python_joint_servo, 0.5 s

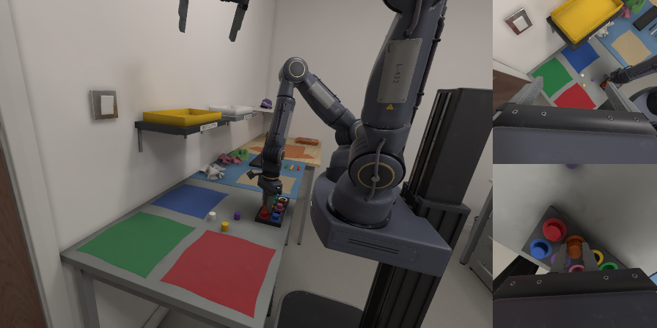R joints -24 58 -3 119 -56 19 33, 344 -50 38, 0 0 -100, 70 -71 0, 24. L joints -5 6 0 60 4 89 -44, 477 245 606, 40 -40 -82, -70 -71 0, 110. Torso joints 539. Base. Camera 201 780 480, 27 -91 -31, -95 -31 8
right.servo_j([-0.427, 1.020, -0.058, 2.071, -0.972, 0.330, 0.582])
right.gripper.move(0.024)
left.servo_j([-0.080, 0.112, 0.001, 1.056, 0.066, 1.548, -0.764])
left.gripper.move(0.110)
torso.move(0.539)
base.move(0.000, 0.000, 0.000)

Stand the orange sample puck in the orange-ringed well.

right.servo_j([-0.437, 1.041, -0.075, 2.066, -0.982, 0.309, 0.595])
right.gripper.move(0.019)
